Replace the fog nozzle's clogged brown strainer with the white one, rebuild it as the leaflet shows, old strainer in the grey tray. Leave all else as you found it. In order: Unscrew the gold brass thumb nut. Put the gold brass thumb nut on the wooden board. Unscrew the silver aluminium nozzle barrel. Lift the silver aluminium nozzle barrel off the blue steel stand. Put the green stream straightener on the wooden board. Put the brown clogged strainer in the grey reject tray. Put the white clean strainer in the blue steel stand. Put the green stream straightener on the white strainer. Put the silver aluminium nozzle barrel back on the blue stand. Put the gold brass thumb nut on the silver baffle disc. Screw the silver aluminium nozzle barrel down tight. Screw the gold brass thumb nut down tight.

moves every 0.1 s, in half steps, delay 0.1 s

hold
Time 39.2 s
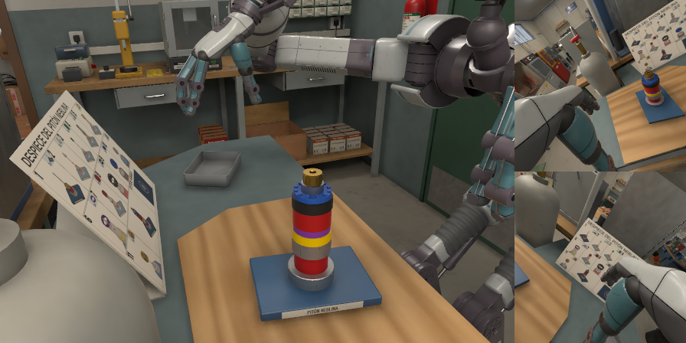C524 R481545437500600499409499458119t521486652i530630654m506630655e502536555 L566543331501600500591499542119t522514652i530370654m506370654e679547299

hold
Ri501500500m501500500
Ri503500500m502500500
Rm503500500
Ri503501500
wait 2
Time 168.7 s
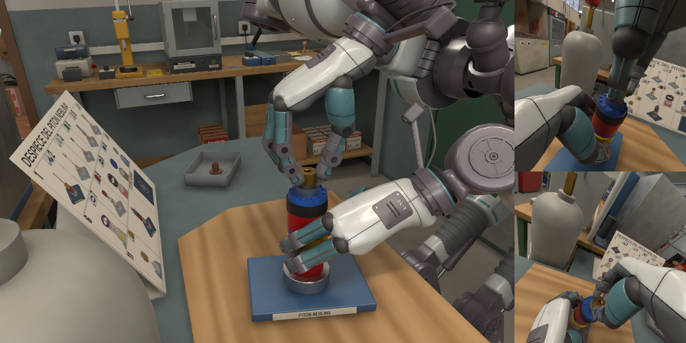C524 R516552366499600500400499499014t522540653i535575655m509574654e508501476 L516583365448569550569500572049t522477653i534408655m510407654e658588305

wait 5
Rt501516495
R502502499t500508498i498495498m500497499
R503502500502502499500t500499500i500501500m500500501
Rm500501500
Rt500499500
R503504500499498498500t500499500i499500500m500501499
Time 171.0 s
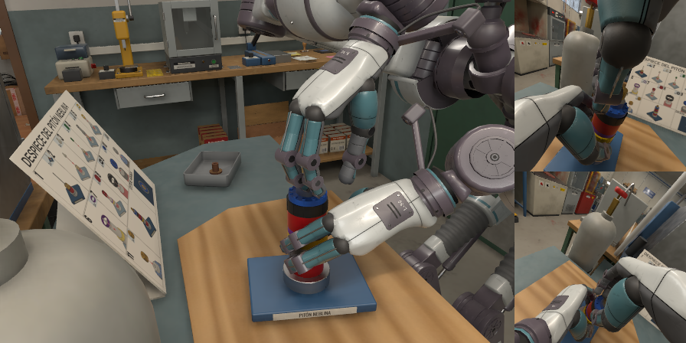C524 R520553365499600500412499453036t523533653i534585655m511595657e503505487 L516583365448569550569500572049t522477653i534408655m510407654e658588305

R457502570500476497500m497488497e475524596
R445504513502476499500t499499500i497492499m499493498e484528546
R444502451502474499500i498489498m500499499e495522486
R489502414502474499500i499497499m500501500e504516444
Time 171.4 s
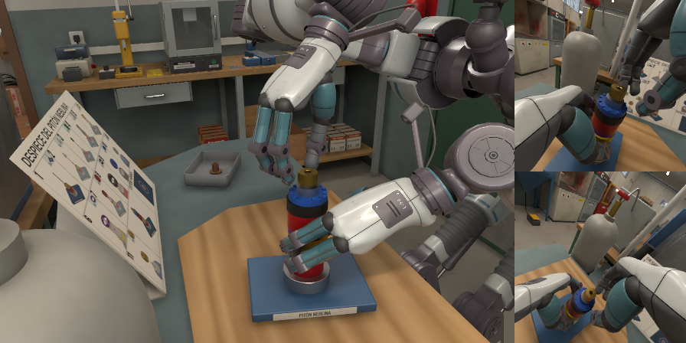C524 R511553371500600500421500438032t522532653i534585655m509583654e500509499 L516583365448569550569500572049t521477653i534408655m510407654e658588305

R546502419500474500500m500502501e510506433
R582500476497474500500i500501501e503504479
R585500530497474500500t516511501e494504529
R525500555499474498500t506506500e486512566
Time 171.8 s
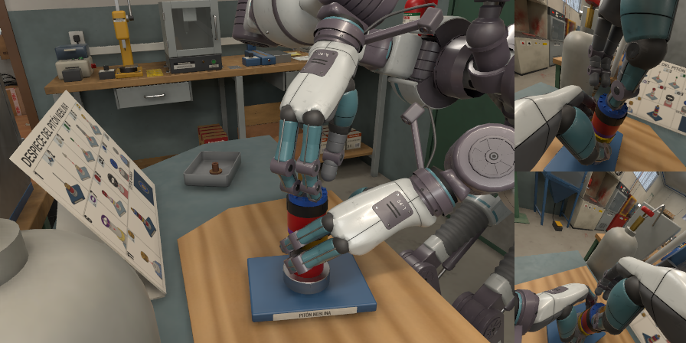C524 R520553361500600501435501424035t520529653i533584654m509585655e501511490 L516583365448569550569500572049t522477653i534408655m510407654e658587305

R465500557499476498500t501502500
R436502554500486497500m499494498 L500504500
R435504544t498499500m499488497
R442504492i498491498
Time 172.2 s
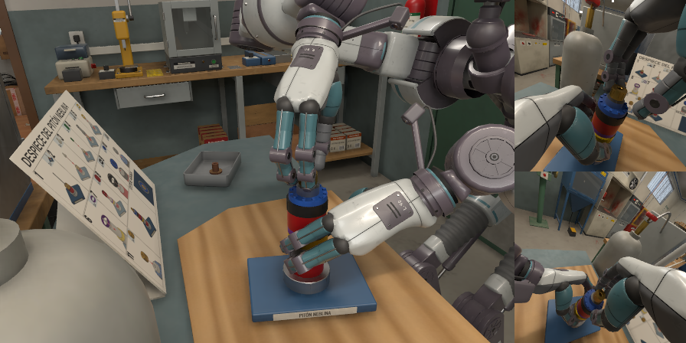C524 R515553371500600500448500415038t522532653i536594656m509586655e498515503 L516583365448569550569500572049t522477653i534408655m510407654e658588305

R464502435i498489498m500499500e505500442
R520502413501500502500i500498499e512486417
R569500434e516478427
R590498496t507503500m500501500e507484481
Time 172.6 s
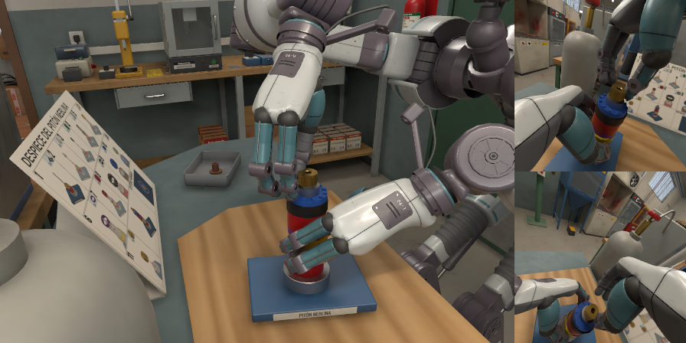C524 R511553360500600501447501415036t508526653i533583654m509583654e498516496 L516583365448569550569500572049t521477653i534409655m510407654e658587305

R581500543t519510500e500486527
R518498556t508507499
R461500550t501502500
R433502548
